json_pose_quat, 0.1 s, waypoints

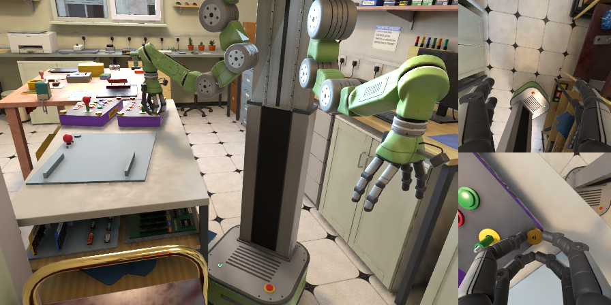R 102 -521 73, -1 0 -100, 8 100 0, 19, tips 18 -17 146, 18 18 146, -18 6 142, -18 -5 142. L 417 463 138, 0 0 -100, 79 -62 0, 126, tips 18 74 147, 18 -74 147, -18 -74 147, -18 74 147. Base. Camera 1109 442 494, -80 -45 -41, -50 86 3
{"right": {"position": [0.102, -0.521, 0.073], "rotation": [0.003, -0.041, -0.999, 0.000], "gripper": 0.019, "thumb": [0.018, -0.017, 0.146], "index": [0.018, 0.018, 0.146], "middle": [-0.018, 0.006, 0.142], "ring": [-0.018, -0.005, 0.142]}, "left": {"position": [0.417, 0.463, 0.138], "rotation": [0.001, 0.899, 0.438, -0.001], "gripper": 0.126, "thumb": [0.018, 0.074, 0.147], "index": [0.018, -0.074, 0.147], "middle": [-0.018, -0.074, 0.147], "ring": [-0.018, 0.074, 0.147]}, "base": [0.000, 0.000, 0.000]}

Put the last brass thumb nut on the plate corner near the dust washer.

{"right": {"position": [0.097, -0.533, 0.072], "rotation": [0.002, -0.398, -0.917, 0.001], "gripper": 0.005, "thumb": [0.019, -0.002, 0.140], "index": [0.018, -0.005, 0.137], "middle": [-0.018, -0.003, 0.137], "ring": [-0.018, 0.004, 0.137]}, "left": {"position": [0.417, 0.462, 0.138], "rotation": [0.002, 0.899, 0.438, 0.000]}}
